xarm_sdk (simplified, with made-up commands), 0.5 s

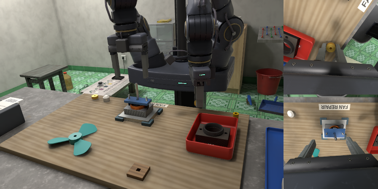R 454 -17 165, 0 1 -100, -9 100 1, 86. L 394 181 67, 0 0 -100, -93 -38 0, 25. Base. Camera 1042 336 386, -80 -44 -40, -44 89 -9
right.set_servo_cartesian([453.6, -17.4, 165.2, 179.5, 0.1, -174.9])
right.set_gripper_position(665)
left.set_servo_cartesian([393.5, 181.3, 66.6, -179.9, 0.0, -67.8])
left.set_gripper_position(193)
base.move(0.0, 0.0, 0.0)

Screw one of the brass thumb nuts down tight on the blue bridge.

right.set_servo_cartesian([417.5, -139.8, 129.5, 179.7, 0.3, -139.8])
right.set_gripper_position(410)
left.set_servo_cartesian([443.2, 63.5, 134.9, -180.1, -0.2, -55.5])
left.set_gripper_position(102)
base.move(-0.1, -0.1, 0.0)
